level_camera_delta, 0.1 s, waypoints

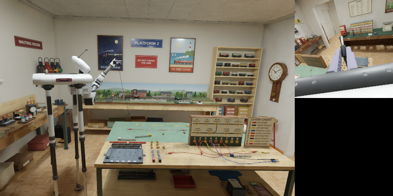R -327 -2 2013, 38 9 -92, -92 1 -38, 14. Base. Camera 766, 1 20 98, 100 -3 0

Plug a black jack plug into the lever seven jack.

R500500500501501500486 B485481500
